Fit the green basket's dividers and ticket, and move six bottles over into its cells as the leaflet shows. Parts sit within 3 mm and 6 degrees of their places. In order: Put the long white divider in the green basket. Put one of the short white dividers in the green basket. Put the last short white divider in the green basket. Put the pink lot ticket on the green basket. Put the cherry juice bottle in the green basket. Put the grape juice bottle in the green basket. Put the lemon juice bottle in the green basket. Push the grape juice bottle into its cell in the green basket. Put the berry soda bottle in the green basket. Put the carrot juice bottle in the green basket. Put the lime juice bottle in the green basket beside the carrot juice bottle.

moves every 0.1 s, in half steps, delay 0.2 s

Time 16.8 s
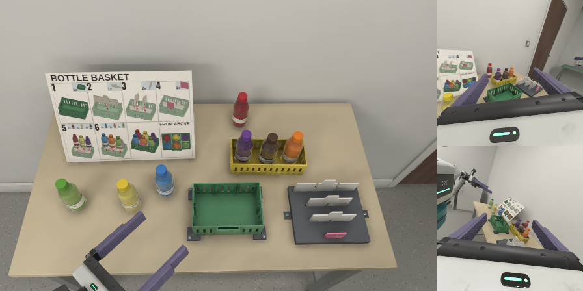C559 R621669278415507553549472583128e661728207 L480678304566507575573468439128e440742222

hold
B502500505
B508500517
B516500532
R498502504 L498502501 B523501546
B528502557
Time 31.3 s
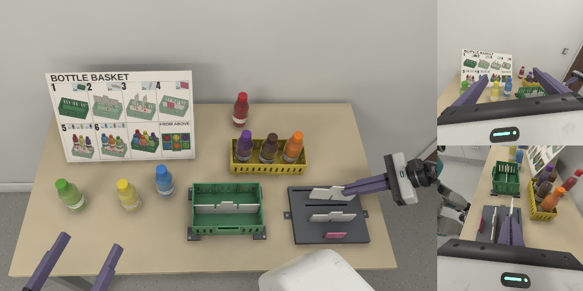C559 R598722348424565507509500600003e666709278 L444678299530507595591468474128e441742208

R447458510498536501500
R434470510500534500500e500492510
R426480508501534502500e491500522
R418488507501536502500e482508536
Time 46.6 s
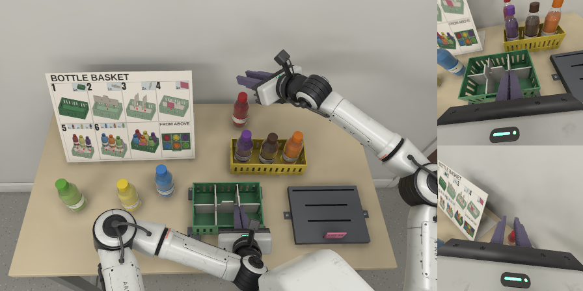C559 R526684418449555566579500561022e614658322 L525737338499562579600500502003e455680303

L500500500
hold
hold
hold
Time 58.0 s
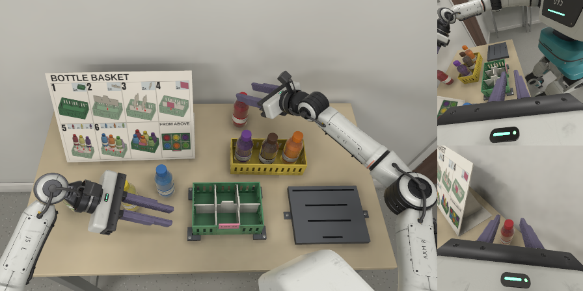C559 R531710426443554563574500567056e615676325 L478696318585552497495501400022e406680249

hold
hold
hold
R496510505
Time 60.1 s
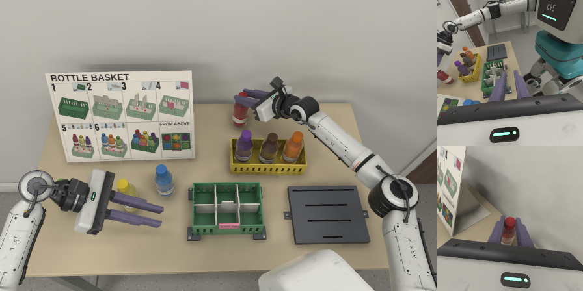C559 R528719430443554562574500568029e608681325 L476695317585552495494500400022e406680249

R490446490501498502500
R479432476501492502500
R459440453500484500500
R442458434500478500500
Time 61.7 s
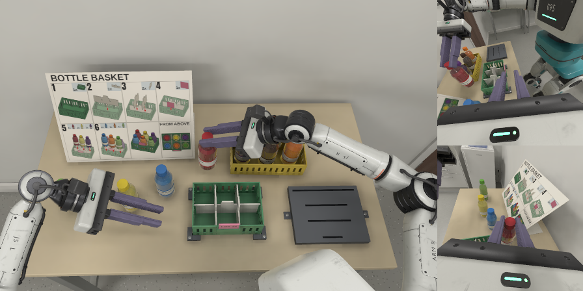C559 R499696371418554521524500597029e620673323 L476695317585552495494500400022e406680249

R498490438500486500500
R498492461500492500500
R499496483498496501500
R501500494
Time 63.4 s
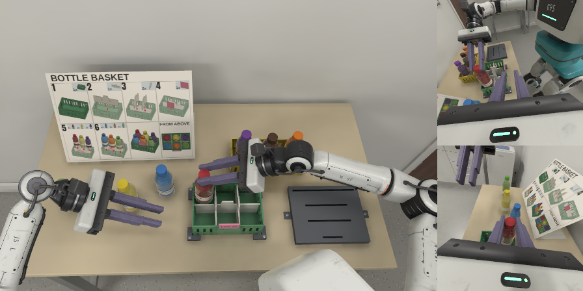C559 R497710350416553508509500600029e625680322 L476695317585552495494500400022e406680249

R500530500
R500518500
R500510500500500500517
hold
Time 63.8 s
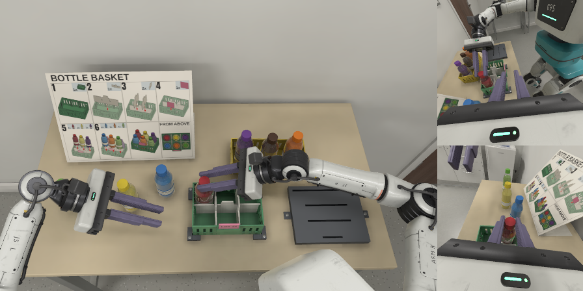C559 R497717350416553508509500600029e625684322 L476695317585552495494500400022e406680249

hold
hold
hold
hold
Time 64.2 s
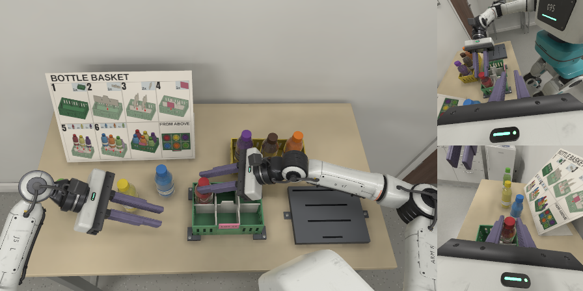C559 R497718350416553508509500600045e625685322 L476695317585552495494500400022e406680249

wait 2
R507490500
R516476501500500500510e510482497
R530456503
R542446509500504500500
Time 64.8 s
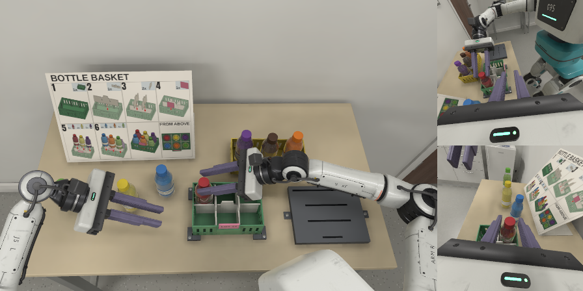C559 R498716350415553508509500600046e627683321 L476695317585552495494500400022e406680249

R559460531499516498500
R570476555499526498500
R570490570499530498500
R566498578500532497500
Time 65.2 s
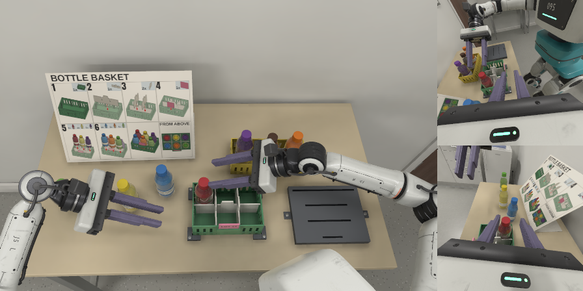C559 R507707354416553513515500599056e633679319 L476695317585552495494500400022e406679248

R563506583499530496500
R558508586499528498500
R550510582499526498500
R544512575500522497500e502494499
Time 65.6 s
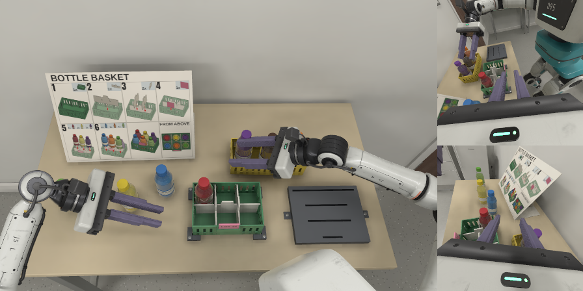C559 R522706371423555531538500593056e641676315 L476695317585552495494500400022e406679248

R530508555500516497500e496492501
R517506532500510500500e497496502 Le497506500
R508502517
hold
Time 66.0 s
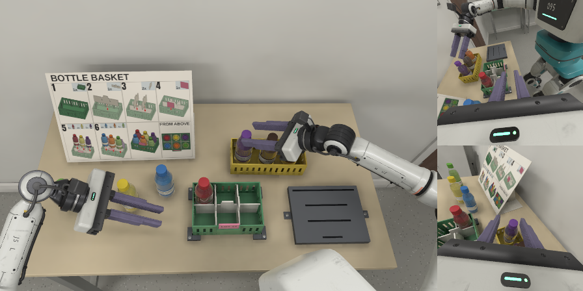C559 R532709386429556543552500585056e641675314 L476695317585552495494500400022e406680249

hold
hold
hold
hold
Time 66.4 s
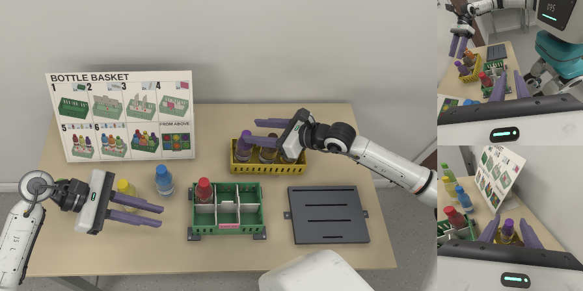C559 R533709389430556544554500584056e641675315 L476695317585552495494500400022e406680249

hold
R495510504
R490522507
R484532509
R482534509
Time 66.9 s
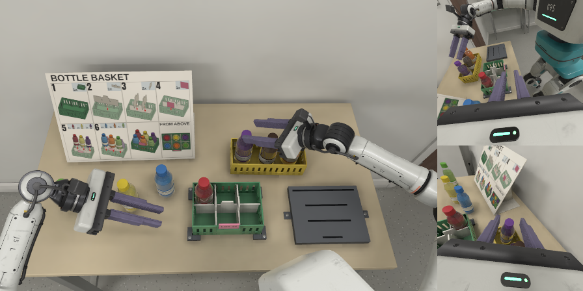C559 R532711389430556544554500584056e640676315 L476695317585552495494500400022e406680249

R486530508502502499500
R491520504
R497510502
hold
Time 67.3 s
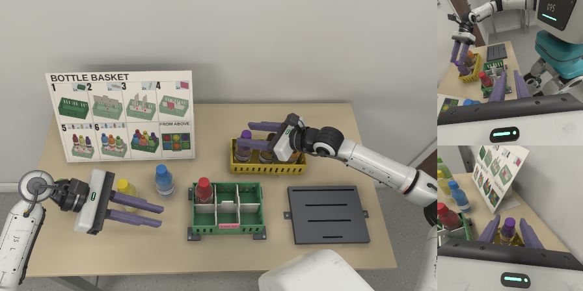C559 R529717391430556545554500584056e637678317 L476695317585552495494500400022e406680249

hold
R500500500500500500460
R500500500500500500460
R500500500500500500460
hold
R500500500500500500464
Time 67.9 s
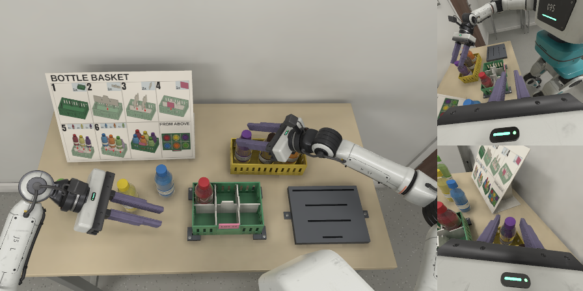C559 R528718391430556545554500584046e637679317 L476695317585552495494500400022e406680249

hold
R500498500
R500486500
R500466500
R498436501500500500500
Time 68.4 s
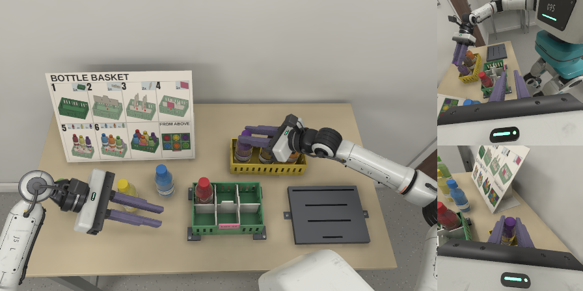C559 R528718391430556545554500584029e637679317 L476695317585552495494500400022e406680249

R500414497
R503404488501504502500
R511410474501510502500
R522438443500512500500e535458473
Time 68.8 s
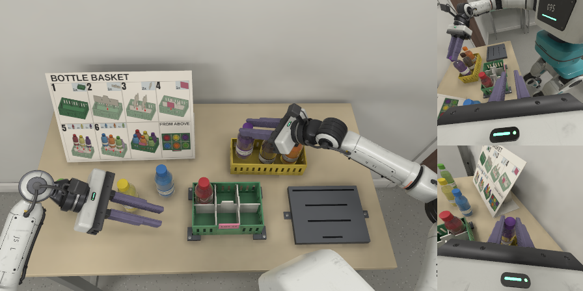C559 R529706391431557545554500584029e636674317 L476695317585552495494500400022e406680249

R529472415500514500500e554470462
R519496403501514502500e546482465
R504504399500512500500
R492506403497510500500
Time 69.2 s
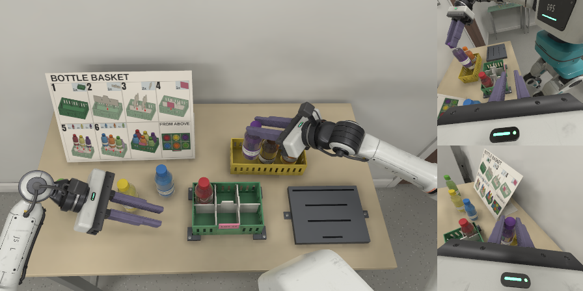C559 R533692379435556551562499579029e643665312 L476695317585552495494500400022e406680249

R487506414498508501500
R487506437500506500500
R490502460
R493502480
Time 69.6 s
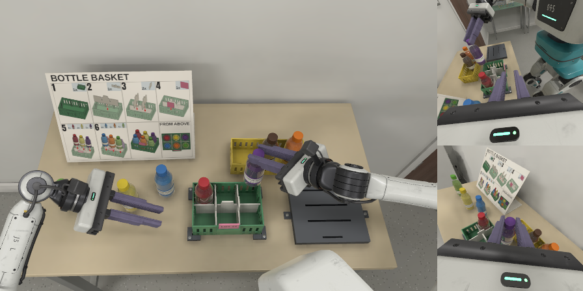C559 R532693358440556557569500573029e647663308 L476695317585552495494500400022e406680249

hold
hold
hold
R500510497
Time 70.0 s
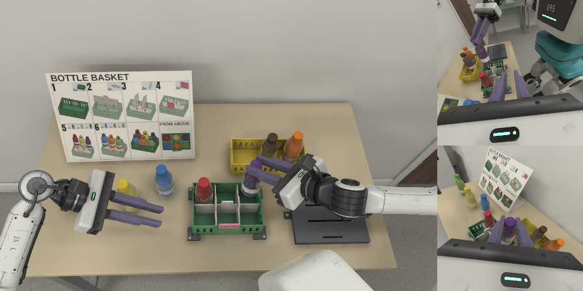C559 R531694353441556558569499572029e646662309 L476695317585552495494500400022e406680249

R501522494500500503500e503504498
R500532497e504512499
R502536499
R500546497
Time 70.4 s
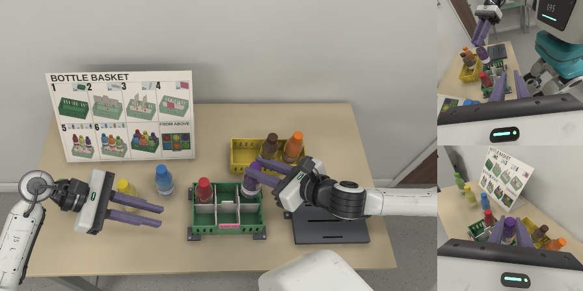C559 R531696352440556557569500572029e646663309 L476695317585552495494500400022e406680249

R500550500
R500556500
R502556499
R500544497e500522503
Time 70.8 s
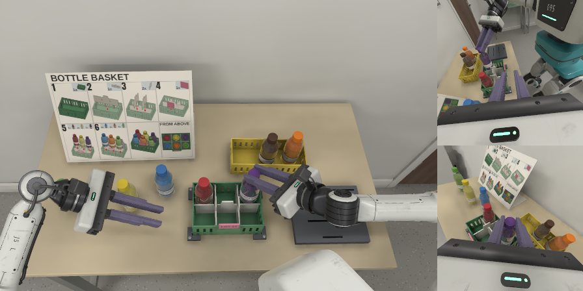C559 R531706352440556558569500572029e646669310 L476695317585552495494500400022e406680249

R499530498e497508502
R499518498
R500512500500500500517
hold
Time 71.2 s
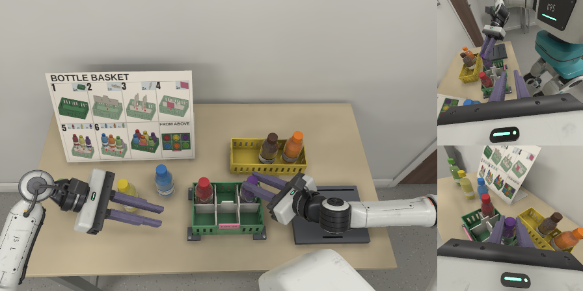C559 R531716352440556557569500572029e646674311 L476695317585552495494500400022e406680249

hold
hold
hold
hold
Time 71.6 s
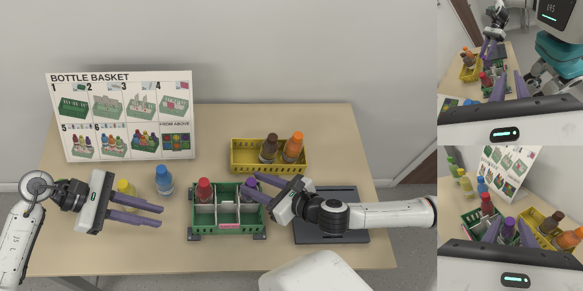C559 R531718352440556557569500572046e646675311 L476695317585552495494500400022e406680249

R502486499 L491500512502496499500
R499472498500500500510 L479498526502490499500
R484458499 L464496542500480500500
R463450501500498500500 L450496560501472502500
R433468501500494500500e443474534 L438498570500468500500
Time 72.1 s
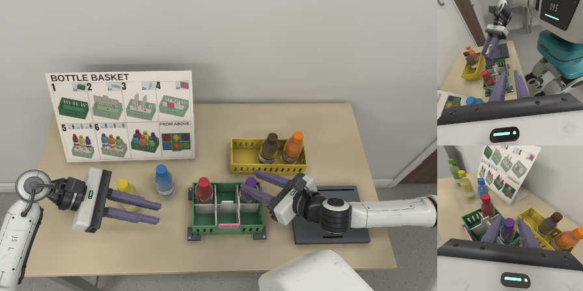C559 R531715352440556557569501572046e646674311 L474695320586551498498501400022e406680249

R410492503500492500500e420488543 L431498575500466500500
R401504502501492502500e409500542 L428498574500464500500
R399508499501492502500e414504535 L426498571500464500500
R399506496501492502500e409506529 L422498569501464502500
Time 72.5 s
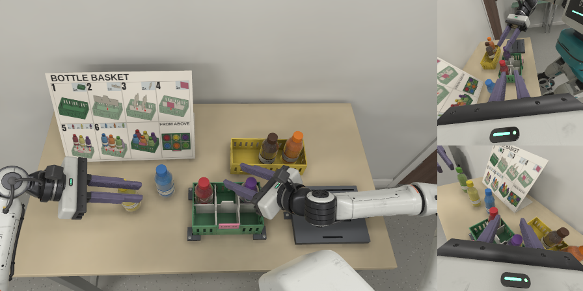C559 R517708352438556555567500575056e634669318 L460694335584552518521501402022e406680250

R399504496501492502500e409506522 L421498568501464502500
R399504496501492502500e411504515 L420498563500462500500
R400504493501492502500e412506509 L416500561500462500500
R398502492502492503500e410508503 L414500558501464502500
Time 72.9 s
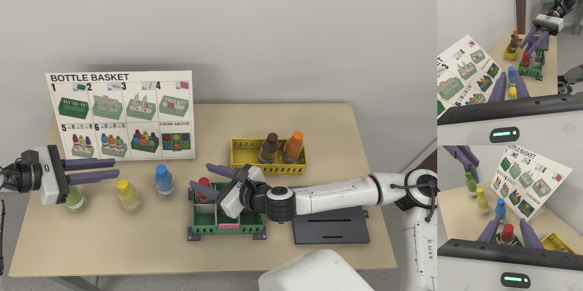C559 R491710352434555551561500579056e608669325 L441693352574552543550501413022e407679252

R400502491502492503500e412504497 L414500555501464502500
R400502491501492502500 L416502551500466500500
R402498489501494502500 L424502545500470500500
R409498489501494502500 L444500532501476502500
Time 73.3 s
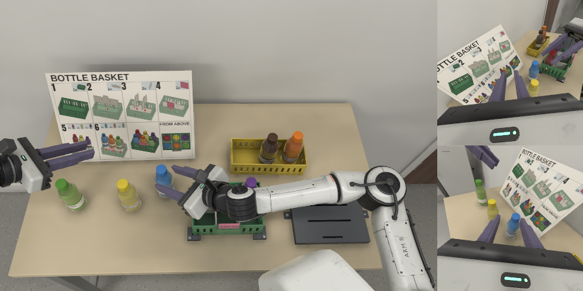C559 R472710350431554548557500582056e593670325 L424693363562552559569501428022e408678255

R420498490501494502500 L465500519501484502500
R442498494501496502500 L482500509
R464500495 L494500502500498500500
R483500501501498502500
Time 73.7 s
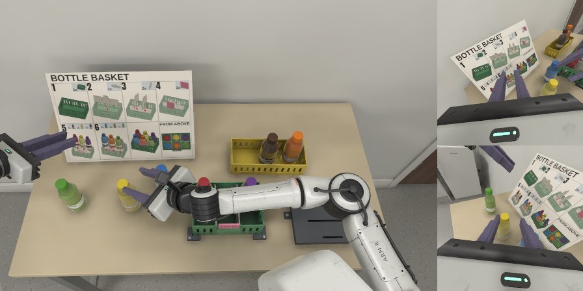C559 R451710348429554545553500585056e574671321 L411693371550552569581501441022e409677258

L502500499
hold
R500500500
hold
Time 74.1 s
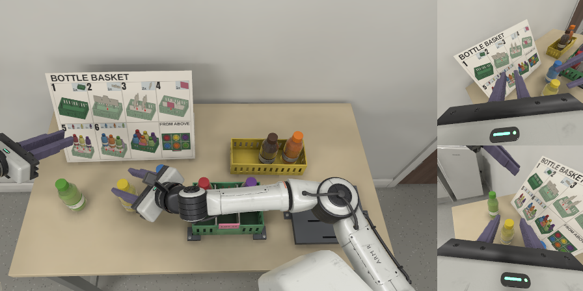C559 R446710347428553544552500585056e570672319 L411693371550552570581501442022e409677258

hold
R495510504
R489522506
R486530508e484512495
R486532511e482510493
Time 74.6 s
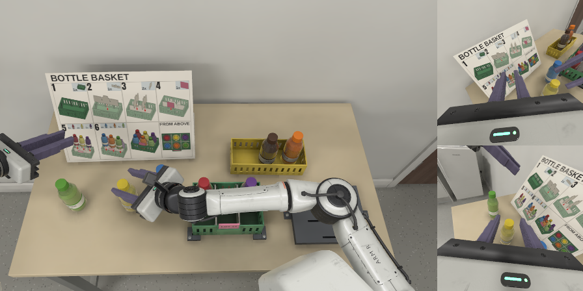C559 R445713348428553544552500586056e569674319 L411693371550552570581501442022e409678258

R486528508e485514494
R489522506
hold
hold
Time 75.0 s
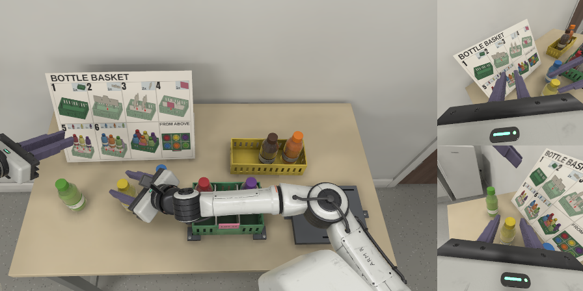C559 R442719350428553544552500586056e566677318 L411693371550552570581501442022e409677258

R500500500
R500500500500500500460
R500500500500500500460
R500500500500500500460
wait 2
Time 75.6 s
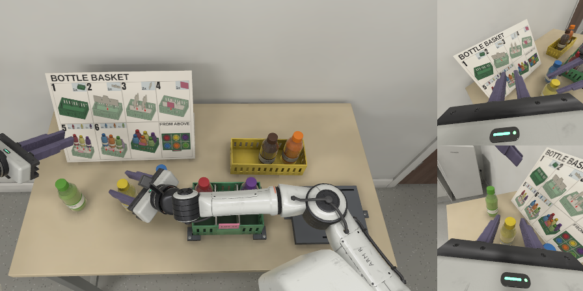C559 R442719350428553544552500586056e566677318 L411694371550552570581501442022e409677258

R500500500500500500466
hold
hold
R500494500
R500480500
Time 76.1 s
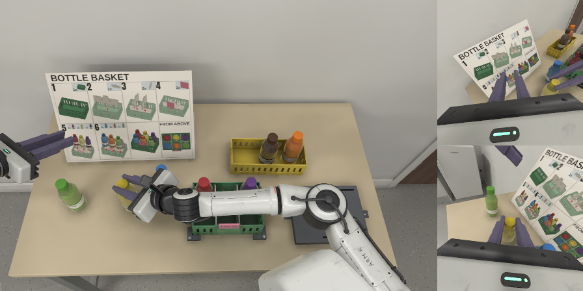C559 R442719350428553544552500585029e566677318 L411694371550552570581501442022e409677258

R500452500
R500426500
R504408499
R513400498501502502500
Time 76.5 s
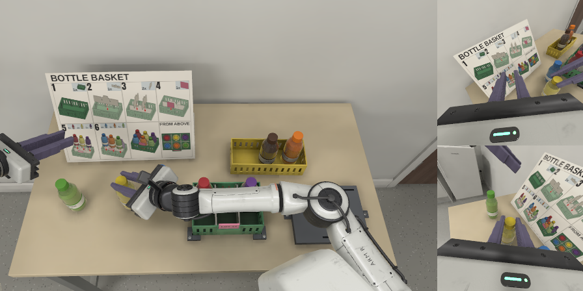C559 R442712350428554544552500586029e566674318 L411694371550552570581501442022e409677258

R532406493
R557418489500502500500
R576436488500502500500e572456516
R589454485e586466517
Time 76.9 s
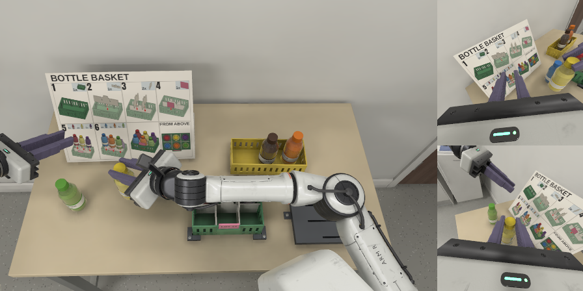C559 R447692349428553545553500585029e569663318 L411694371550551570581501442022e409677258

R596464487500502500500e592476515
R600468492500504500500e593480510
R600468497e595486506
R600468502e596490500
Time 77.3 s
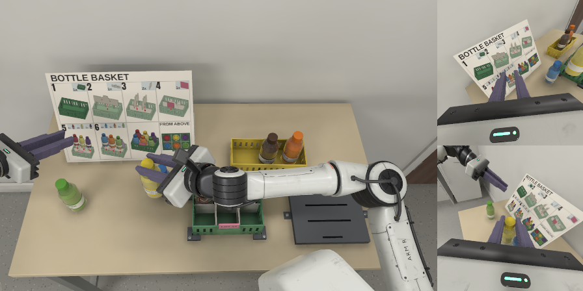C559 R470680345429553546555500584029e592655321 L411694371550551570581501442022e409677258

R600470509500502500500e594494494
R598470513e594498489
R599472518500502500500e591502484
R600478522500504500500e588510481
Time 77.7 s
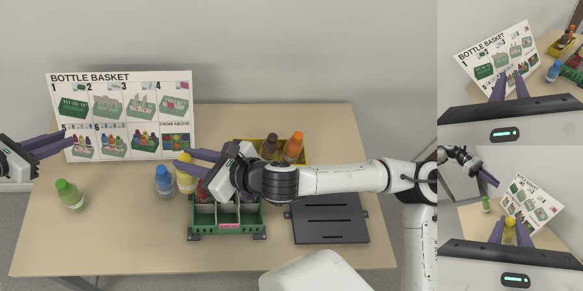C559 R490674346430553547555500583029e608653321 L411694371550551570581501442022e409677258

R587508522e581522481
R565552519
R541582514500502500500
R522588506498504501500
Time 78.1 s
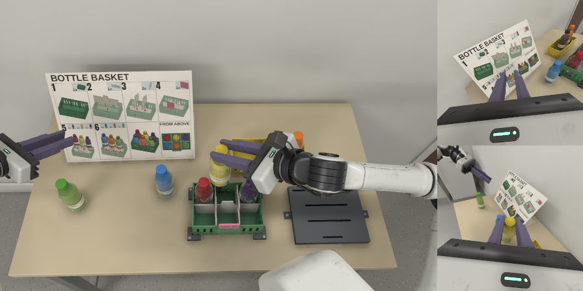C559 R510673350430553548557500582029e627655317 L411693371550551570581501442022e409677258

R511574502 L500500500
R503550500
R500528500
R500510500
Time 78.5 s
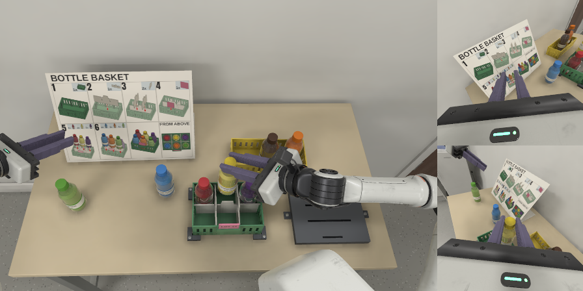C559 R514691352431553549558500581029e635666317 L411694371550552570581501442022e409677258

R502502499
hold
hold
hold
R503510500e503498498
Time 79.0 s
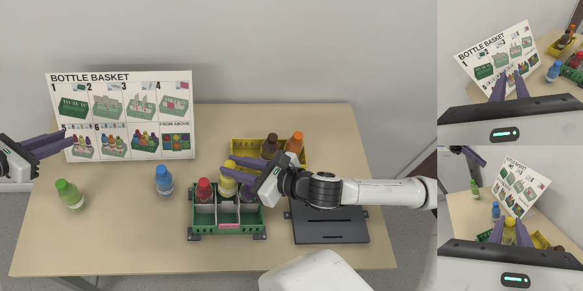C559 R514694352431553549558500581029e635668317 L411694371550552570581501442022e409677258

R504522499
R502532499
R500538500
R500544500
